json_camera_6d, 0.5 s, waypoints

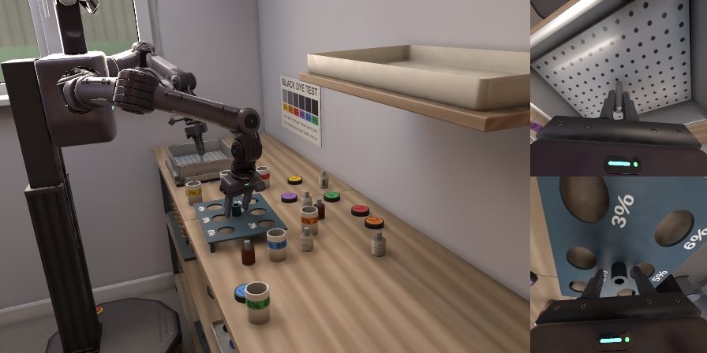R -84 95 1334, -17 81 57, -77 25 -58, 54. L -258 -102 1848, 22 93 30, 18 -34 92, 13. Base. Camera 587, -6 -94 -33
{"right": {"position": [-0.084, 0.095, 1.334], "rotation": [0.612, 0.535, -0.582, -0.772, 0.248, -0.584], "gripper": 0.054}, "left": {"position": [-0.258, -0.102, 1.848], "rotation": [-0.958, 0.152, 0.242, 0.179, -0.340, 0.923], "gripper": 0.013}, "base": [0.000, 0.000, 0.000]}

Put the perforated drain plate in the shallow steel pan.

{"right": {"position": [-0.084, 0.095, 1.334], "rotation": [0.614, 0.531, -0.584, -0.772, 0.251, -0.584], "gripper": 0.008}, "left": {"position": [-0.258, -0.101, 1.848], "rotation": [-0.958, 0.152, 0.242, 0.179, -0.340, 0.923], "gripper": 0.041}, "base": [0.000, 0.000, 0.000]}
